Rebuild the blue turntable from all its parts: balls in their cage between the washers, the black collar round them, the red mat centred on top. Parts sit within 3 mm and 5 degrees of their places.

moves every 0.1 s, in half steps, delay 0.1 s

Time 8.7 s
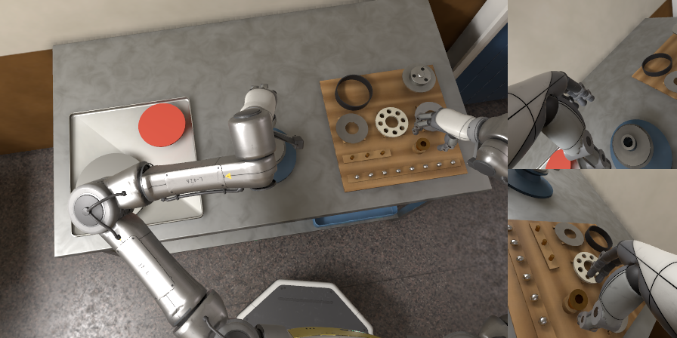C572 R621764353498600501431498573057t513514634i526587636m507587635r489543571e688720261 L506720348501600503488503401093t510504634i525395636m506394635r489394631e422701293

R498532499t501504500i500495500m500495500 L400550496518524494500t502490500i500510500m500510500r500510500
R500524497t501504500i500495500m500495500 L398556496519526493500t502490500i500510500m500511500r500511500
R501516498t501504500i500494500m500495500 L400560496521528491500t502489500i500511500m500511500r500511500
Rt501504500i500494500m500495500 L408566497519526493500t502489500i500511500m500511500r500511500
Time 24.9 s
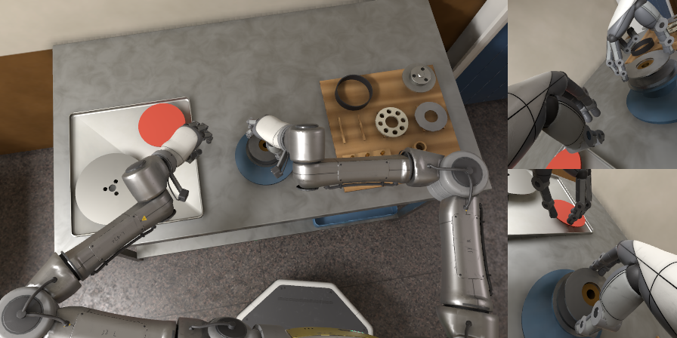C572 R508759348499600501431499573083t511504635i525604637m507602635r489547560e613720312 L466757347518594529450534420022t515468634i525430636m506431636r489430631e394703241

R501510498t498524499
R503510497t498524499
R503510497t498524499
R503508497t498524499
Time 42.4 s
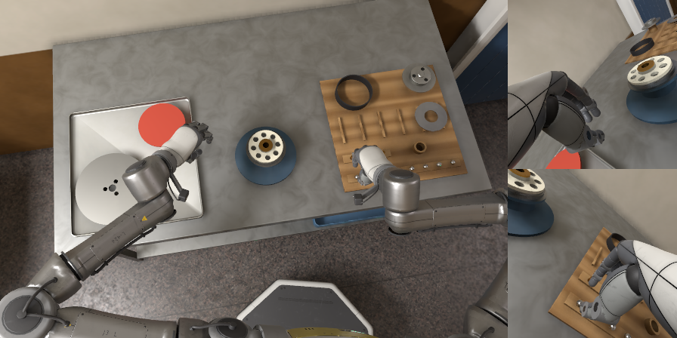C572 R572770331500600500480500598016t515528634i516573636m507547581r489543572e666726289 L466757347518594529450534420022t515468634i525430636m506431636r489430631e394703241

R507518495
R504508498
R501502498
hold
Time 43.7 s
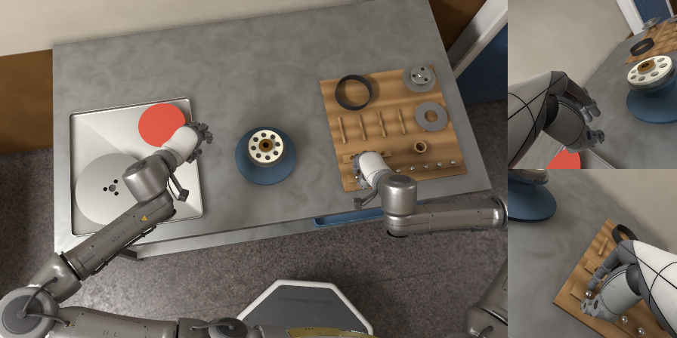C572 R573778331500600500480500598007t516533634i517565635m507547581r489543572e667731288 L466757347518594529450534420022t515468634i525430636m506431636r489430631e394703241

Rt500503500i500496500
Rt501503500i500501500
Rt501503500
Rt500501500
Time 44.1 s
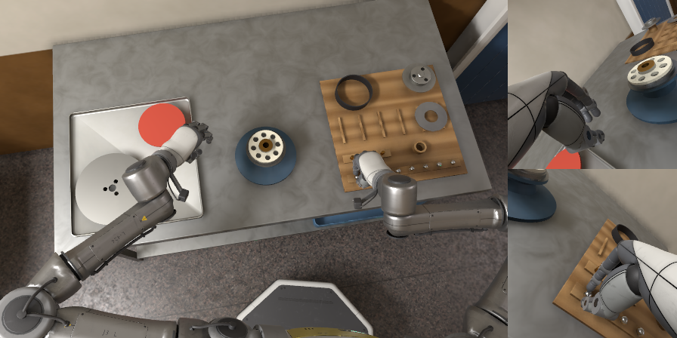C572 R573778331500600500480500598003t516536634i517564635m507547581r489543572e667731288 L466757347518594529450534420022t515468634i525430636m506431636r489430631e394703241

R501496498t500503499i501494499m500500499r500500499
R501484498500498500500t500505498i501491498m500500496r500500497
R498466499500496500500t500505498
R483446504500488500500t500506498m500500496r500500497
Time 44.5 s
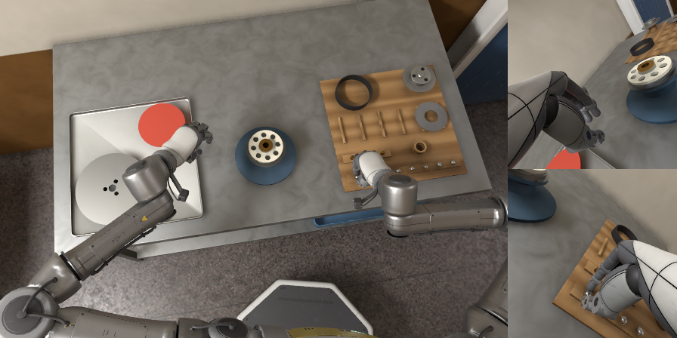C572 R573776331500600500479500598002t516537634i517562635m507547578r489544570e667728288 L466757347518594529450534420022t515468634i525430636m506431636r489430631e394703241

R467436511500480500500m500500497r500500497e484450518
R443438522500472500500m500500497r500500497
R426446531500466500500m500500497r500500497
R416460533500464500500
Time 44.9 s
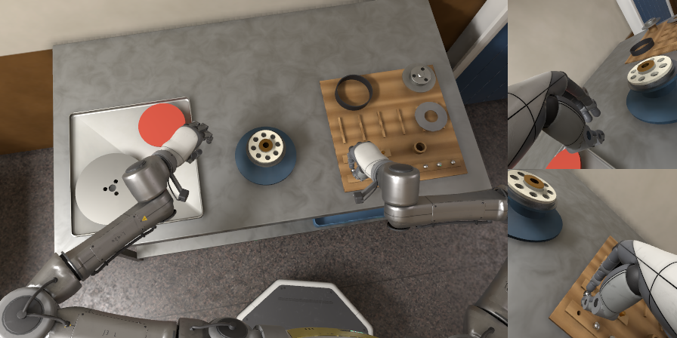C572 R564764334500600500464501593002t516537634i517561635m507547574r489544566e660719294 L466757347518594529450534420022t515468634i525430636m506431636r489430631e394703241

R415470534502462501500m500500497r500501497
R416480533502462501500
R419482533500462503500
R419484533500462503500m500501498r500501499
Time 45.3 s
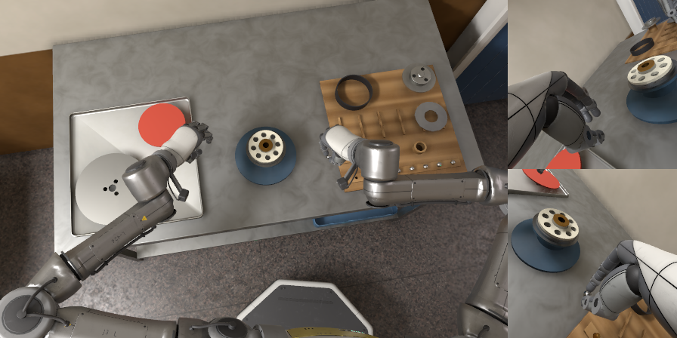C572 R546758342501600499440501580002t516537634i517561635m507547571r489544563e646717302 L466757347518594529450534420022t515468634i525430636m506431636r489430631e394703241

R419484533503462503500
R415484534503462503500e421490530
R412484535502464501500
R408484536502464501500
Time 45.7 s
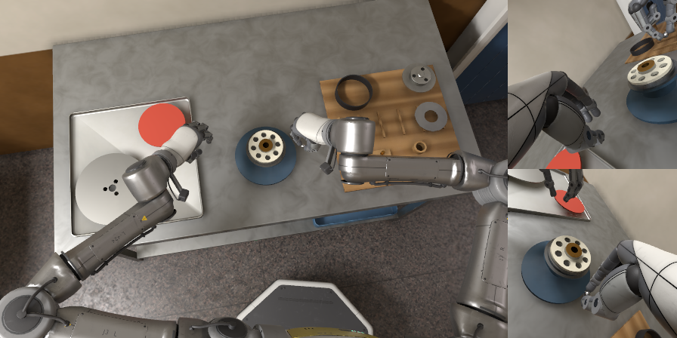C572 R528755349501600499421501561002t516537634i517561635m507548570r489545562e630714308 L466757347518594529450534420022t515468634i525430636m506431636r489430631e394703241

R405488536500466503500
R416502533500474503500
R435518526503482503500
R467530514
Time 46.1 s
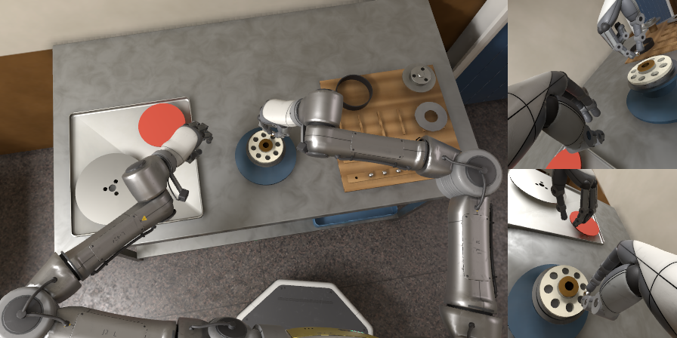C572 R510754357501600499409501542002t516537634i517561635m507548570r489545562e611715312 L465757348518594529450534420022t515468634i525430636m506431636r489430631e394703241

R492532503502498501500
R503522500
R503508497502500501500
hold
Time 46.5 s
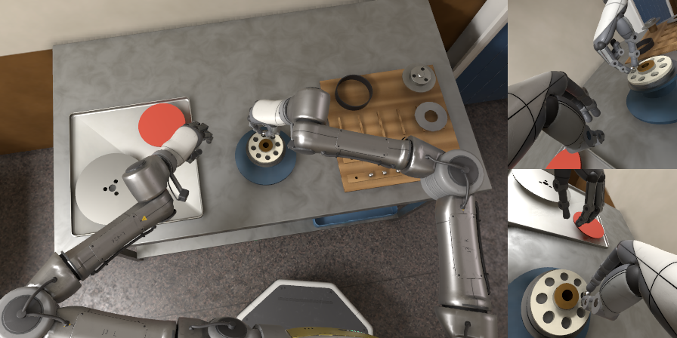C572 R507759358500600499408500540002t516537634i517561635m507548570r489545562e610718312 L466756347518594529450534420022t515468634i525430636m506431636r489430631e394703241

hold
Rt500505499i500496499
R501500498t500502500i500499500
Rt500499500i500501500
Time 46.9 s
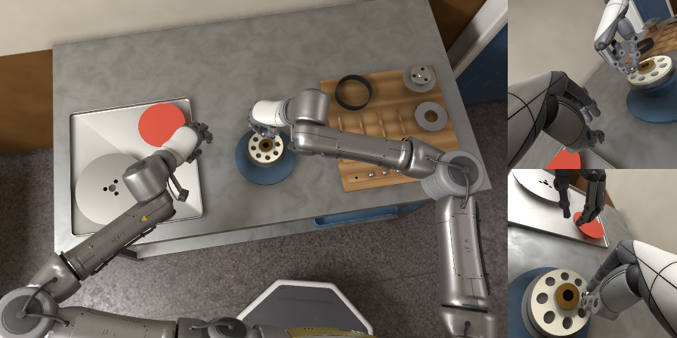C572 R507760358500600500408500540003t516537634i517562635m507548570r489545562e610719312 L465757347518594529450534420022t515468634i525430636m506431636r489430631e394703241

hold
Rt500499500
Rt500499500i500501500
Rt499495500i499507500m500500502r500499503
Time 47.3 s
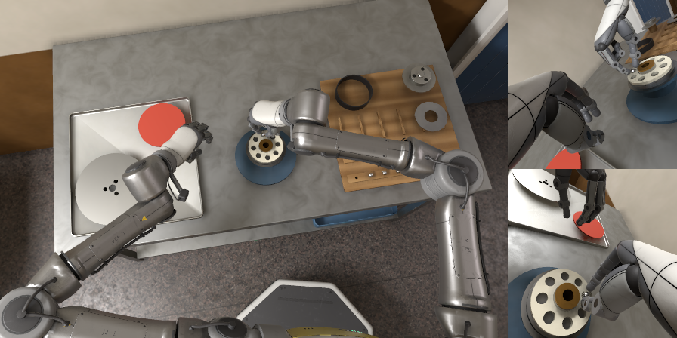C572 R507760358500600500408500540004t516535634i517562635m507548570r489545562e610719312 L466757347518594529450534420022t515468634i525430636m506431636r489430631e394703241

R503496497t499492500i499510500r500499506
R503484497i499509500m500498505r500499506
R507472495500502500500m500499504r500499505
R530470489500508500500t500499500r500499503e527478497
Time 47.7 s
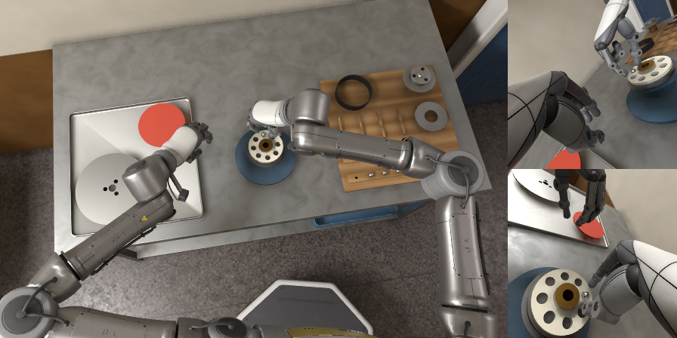C572 R507758358500600500408500540016t515528634i516572635m507547574r489544568e611717312 L466757348518594529450534420022t515468634i525430636m506431636r489430631e394703241

R558478479500516500500i500501500m500500502
R586490471500524500500m500500502r500500501
R600504465500530500500m500500502
R602510464498536499500m500500502
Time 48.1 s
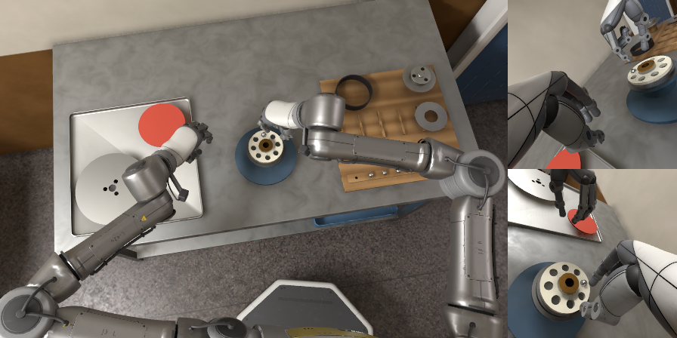C572 R520755354500600501415499552017t515527634i516574635m507547576r489543571e627715309 L466757347518594529450534420022t515468634i525430636m506431636r489430631e394703241

R600512465498538499500m500500502
R595514466498538499500m500500502
R594514465498536499500m499500502
R593512467498536499500e570502465
